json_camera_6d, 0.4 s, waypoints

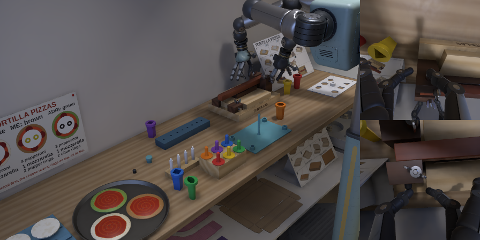R 377 -253 2179, 22 92 32, -74 37 -56, 26, tips 0 -23 145, 23 103 129, 0 20 147, -23 102 129. L 519 -221 2093, -13 74 66, -74 37 -56, 27, tips 0 23 145, 23 -103 129, 0 -22 147, -23 -102 129. Base. Camera 949, -8 -88 -47
{"right": {"position": [0.377, -0.253, 2.179], "rotation": [0.635, 0.117, -0.764, -0.741, 0.373, -0.558], "gripper": 0.026, "thumb": [0.000, -0.023, 0.145], "index": [0.023, 0.103, 0.129], "middle": [0.000, 0.020, 0.147], "ring": [-0.023, 0.102, 0.129]}, "left": {"position": [0.519, -0.221, 2.093], "rotation": [0.662, 0.561, -0.497, -0.738, 0.370, -0.565], "gripper": 0.027, "thumb": [0.000, 0.023, 0.145], "index": [0.023, -0.103, 0.129], "middle": [0.000, -0.022, 0.147], "ring": [-0.023, -0.102, 0.129]}, "base": [0.000, 0.000, 0.000]}

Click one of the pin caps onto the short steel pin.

{"right": {"position": [0.381, -0.258, 2.187], "rotation": [0.638, 0.155, -0.754, -0.744, 0.376, -0.552], "gripper": 0.025, "thumb": [0.000, -0.023, 0.146], "index": [0.023, 0.103, 0.129], "middle": [0.000, 0.020, 0.146], "ring": [-0.023, 0.102, 0.129]}, "left": {"position": [0.527, -0.218, 2.086], "rotation": [0.647, 0.568, -0.509, -0.752, 0.364, -0.550], "gripper": 0.027, "thumb": [0.000, 0.023, 0.146], "index": [0.023, -0.103, 0.129], "middle": [0.000, -0.021, 0.147], "ring": [-0.023, -0.102, 0.129]}, "base": [0.000, 0.000, 0.000]}
